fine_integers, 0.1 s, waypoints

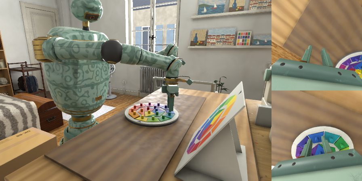R 584 35 848, 0 0 -100, 45 -89 0, 32. L 499 311 907, 0 0 -100, 40 -92 0, 32. Base. Camera 782 -724 1143, -44 86 -26, 89 46 -1
58384,3455,84808,-30548,-7227,-24,3189,49943,31056,90677,30701,6462,-27,3207,0,0,0

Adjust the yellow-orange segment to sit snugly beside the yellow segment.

58352,3378,87757,-30649,-7248,53,3189,49998,31058,90732,30612,6531,-115,3206,-1,0,2
